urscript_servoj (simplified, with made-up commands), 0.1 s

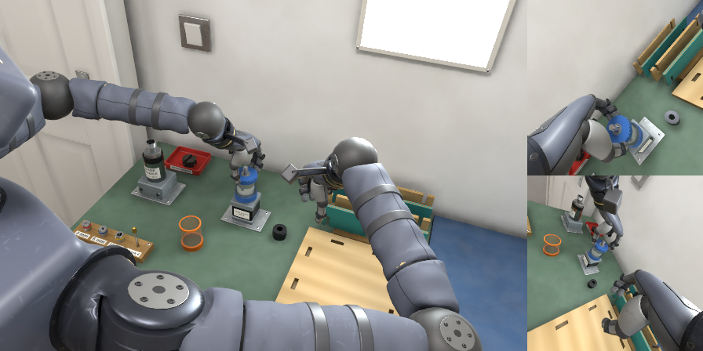R joints 68 60 -64 107 81 -63 1, 541 -219 199, 0 0 -100, 73 69 0, 50, tips 15 14 124, 24 79 125, 6 79 125, -10 41 66, -21 39 60. L joints 85 17 -94 86 51 -68 69, 615 -12 148, 0 1 -100, -99 16 0, 47, tips 16 -16 124, 24 -78 125, 6 -78 125, -10 -40 59, -21 -40 53. Torso joints 726. Base. Camera -116 -455 849, 68 37 -64, 49 -87 2
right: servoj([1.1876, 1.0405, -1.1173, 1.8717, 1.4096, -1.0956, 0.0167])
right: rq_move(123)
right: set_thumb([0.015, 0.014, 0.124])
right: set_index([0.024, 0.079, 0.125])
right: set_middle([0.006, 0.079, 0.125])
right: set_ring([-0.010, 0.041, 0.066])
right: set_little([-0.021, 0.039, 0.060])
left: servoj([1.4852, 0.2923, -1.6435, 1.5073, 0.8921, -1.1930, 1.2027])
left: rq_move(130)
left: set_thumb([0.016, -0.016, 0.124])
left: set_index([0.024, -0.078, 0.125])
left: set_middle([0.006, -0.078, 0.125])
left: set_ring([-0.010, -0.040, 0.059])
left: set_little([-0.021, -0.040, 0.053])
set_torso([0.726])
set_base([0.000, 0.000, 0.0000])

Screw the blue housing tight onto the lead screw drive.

right: servoj([1.1713, 1.0428, -1.1245, 1.8731, 1.3975, -1.0767, 0.0153])
right: rq_move(121)
right: set_thumb([0.016, 0.014, 0.124])
right: set_ring([-0.010, 0.041, 0.065])
right: set_little([-0.021, 0.039, 0.059])
left: servoj([1.4829, 0.3677, -1.6656, 1.4844, 1.0818, -0.9160, 0.7362])
left: rq_move(167)
left: set_thumb([0.014, -0.024, 0.123])
left: set_index([0.023, -0.073, 0.124])
left: set_middle([0.006, -0.072, 0.124])
left: set_ring([-0.010, -0.041, 0.057])
left: set_little([-0.021, -0.040, 0.052])
set_torso([0.734])
set_base([0.000, 0.000, -0.0002])
